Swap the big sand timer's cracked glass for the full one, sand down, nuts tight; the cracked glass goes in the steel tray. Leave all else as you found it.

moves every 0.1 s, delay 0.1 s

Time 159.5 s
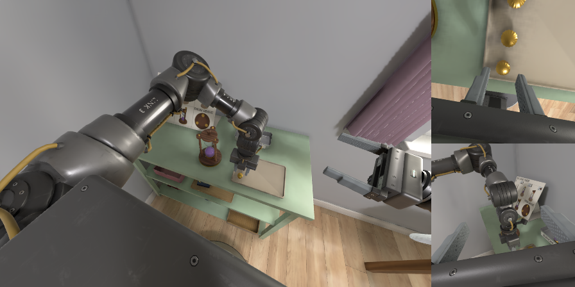C549 R568566303424507565564492576110e638604216 L528648336500600500592500460040e480544351

hold
hold
L500507500
L500515500
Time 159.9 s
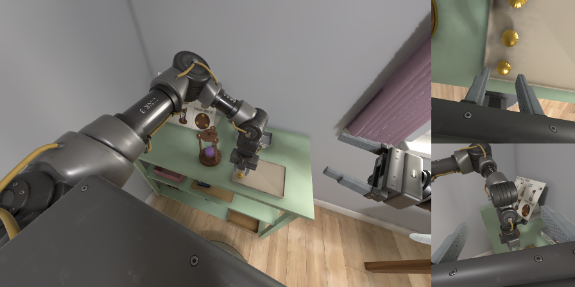C549 R568566303424507565564492576110e638604216 L528648336500600500592500460040e480544351

L500518500
L500516500
L500513500
L500510500
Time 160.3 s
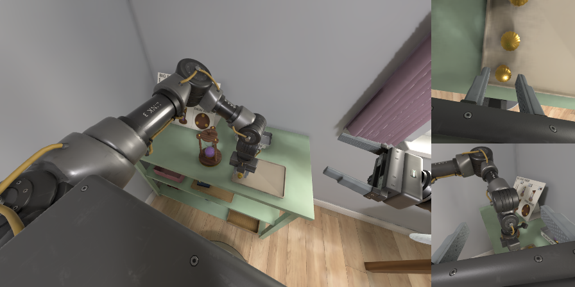C549 R568566303424507565564492576110e638604216 L528654336500600500592500460040e481549351

L500507500
L500505500
hold
L500501500
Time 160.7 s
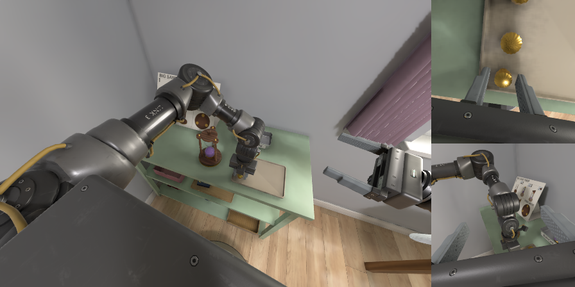C549 R568566303424507565564492576110e638604216 L528658336500600500592500460040e481552350

hold
L500500500500500500460
hold
hold
hold
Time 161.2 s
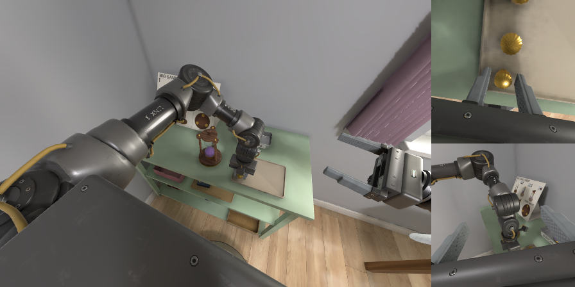C549 R568566303424507565564492576110e638604216 L528658336500600500592500460030e481552350

hold
hold
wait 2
L499483500500481500500
L498467501500462500500e489480505
